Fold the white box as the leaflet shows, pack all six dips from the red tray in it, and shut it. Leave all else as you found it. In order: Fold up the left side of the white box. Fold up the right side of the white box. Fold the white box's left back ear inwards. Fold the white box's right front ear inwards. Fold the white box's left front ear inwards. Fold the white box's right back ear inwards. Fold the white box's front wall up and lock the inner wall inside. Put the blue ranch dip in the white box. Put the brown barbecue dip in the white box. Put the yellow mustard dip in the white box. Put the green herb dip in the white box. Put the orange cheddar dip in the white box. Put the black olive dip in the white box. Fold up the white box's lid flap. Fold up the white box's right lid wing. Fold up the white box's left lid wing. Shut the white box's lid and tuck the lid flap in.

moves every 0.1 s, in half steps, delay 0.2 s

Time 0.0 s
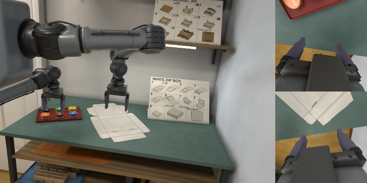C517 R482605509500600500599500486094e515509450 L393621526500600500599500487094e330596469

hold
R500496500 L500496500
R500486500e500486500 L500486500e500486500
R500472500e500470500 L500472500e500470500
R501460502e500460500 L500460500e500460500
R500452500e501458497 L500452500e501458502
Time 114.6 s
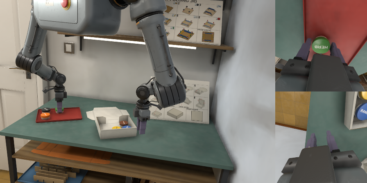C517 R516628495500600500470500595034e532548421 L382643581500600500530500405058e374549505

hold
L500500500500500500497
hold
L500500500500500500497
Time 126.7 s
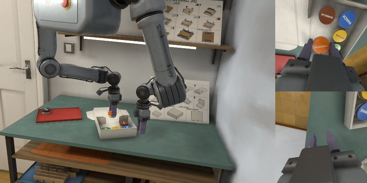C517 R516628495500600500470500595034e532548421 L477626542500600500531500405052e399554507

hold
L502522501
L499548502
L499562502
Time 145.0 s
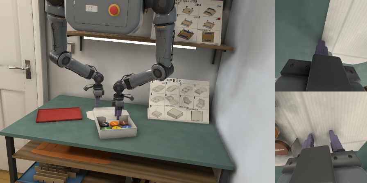C517 R480648577500600500469500595050e539551528 L438644615500600500531500405000e395549550

L494498515
L491510525
L493524520
L497528506
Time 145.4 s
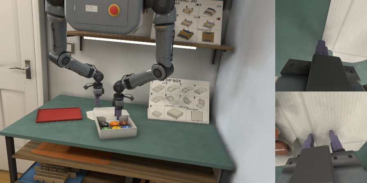C517 R480648577500600500469500595050e539551528 L438644617500600500531500405000e396548552

L501518493
L504504486
L504492486
L503480489
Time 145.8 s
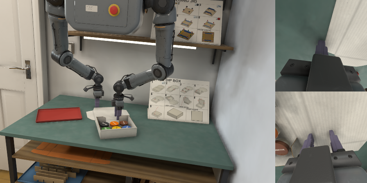C517 R480648577500600500469500595050e539551528 L438648617500600500531500405000e397548553

L502472487
L504472482
L505474477
L509478470
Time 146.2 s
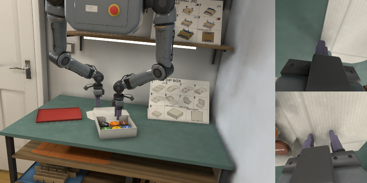C517 R480648577500600500469500595050e539551528 L439642614500600500531500405000e395550549

L509486467
L509494467
L511502466
L511508466
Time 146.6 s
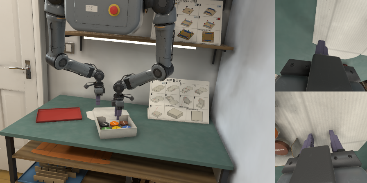C517 R480648577500600500469500595050e539551528 L441639606500600500531500405000e393551542

L508514473
L505516479
L504514486
L502510492
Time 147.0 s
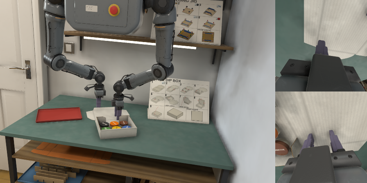C517 R480648577500600500469500595050e539551528 L443642600500600500531500405000e392552539

L501504497
hold
hold
hold
hold
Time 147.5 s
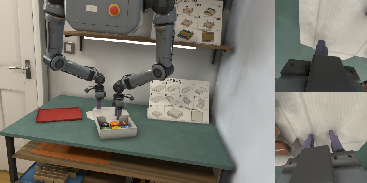C517 R480648577500600500469500595050e539551528 L444643599500600500531500405000e392552539

hold
L498500501
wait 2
L494474510
L490448524
L487432539
L481432552
L473464572
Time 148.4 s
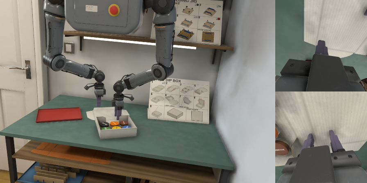C517 R480648577500600500469500595050e539551528 L442635603500600500531500405000e394552537

L472504582
L482536558
L491552525
L496538505
